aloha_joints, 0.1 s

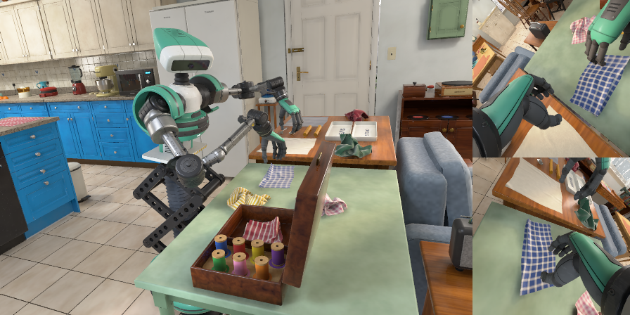R joints 51 29 -45 113 62 -84 -6, 437 -2 106, -6 -3 -100, 38 92 -5, 50, tips 15 14 124, 21 79 125, 4 79 125, -12 80 122, -28 82 109. L joints 78 71 -62 123 78 -71 26, 468 205 180, -11 0 -99, -90 43 10, 50, tips 15 -14 124, 21 -79 125, 4 -79 125, -13 -80 121, -27 -81 109. Torso joints 218. Base. Camera 812 -1269 564, -37 87 -32, 93 36 -9
[1.355, 1.245, -1.074, 2.141, 1.360, -1.237, 0.445, 0.52, 0.015, -0.014, 0.124, 0.021, -0.079, 0.125, 0.004, -0.079, 0.125, -0.013, -0.080, 0.121, -0.027, -0.081, 0.109, 0.888, 0.501, -0.789, 1.978, 1.077, -1.462, -0.110, 0.52, 0.015, 0.014, 0.124, 0.021, 0.079, 0.125, 0.004, 0.079, 0.125, -0.012, 0.080, 0.122, -0.028, 0.082, 0.109, 0.218, 0.000, 0.000, 0.000]

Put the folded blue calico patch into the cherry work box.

[1.367, 1.233, -1.055, 2.078, 1.383, -1.222, 0.360, 0.53, 0.015, -0.014, 0.124, 0.021, -0.080, 0.125, 0.004, -0.079, 0.125, -0.013, -0.080, 0.121, -0.027, -0.081, 0.109, 0.924, 0.462, -0.803, 1.890, 1.154, -1.449, -0.295, 0.52, 0.015, 0.014, 0.124, 0.021, 0.079, 0.125, 0.004, 0.079, 0.125, -0.012, 0.080, 0.122, -0.028, 0.082, 0.109, 0.218, 0.000, 0.000, 0.000]
